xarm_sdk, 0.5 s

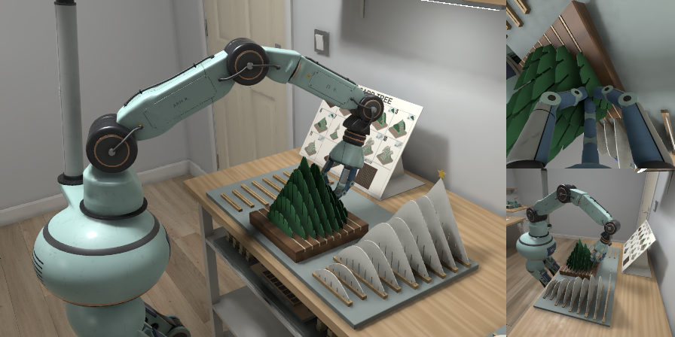R 493 -196 94, -40 0 -92, 45 -87 -20, 7, tips 0 -12 146, 10 6 146, -10 4 146. Base. Camera -307 -1213 797, 43 79 -43, 86 -50 -5
arm.set_servo_cartesian([493.2, -195.8, 94.2, -167.6, 20.3, 32.0])
arm.set_gripper_position(44)
arm.move_thumb(0.0, -12.4, 145.8)
arm.move_index(10.5, 6.1, 146.0)
arm.move_middle(-9.5, 4.4, 145.8)
base.move(0.0, 0.0, 0.0)

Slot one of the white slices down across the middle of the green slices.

arm.set_servo_cartesian([493.3, -195.8, 94.1, -167.6, 20.4, 31.9])
arm.set_gripper_position(89)
arm.move_thumb(0.0, -15.1, 146.5)
arm.move_index(13.0, 7.3, 146.8)
arm.move_middle(-13.7, 7.2, 146.6)
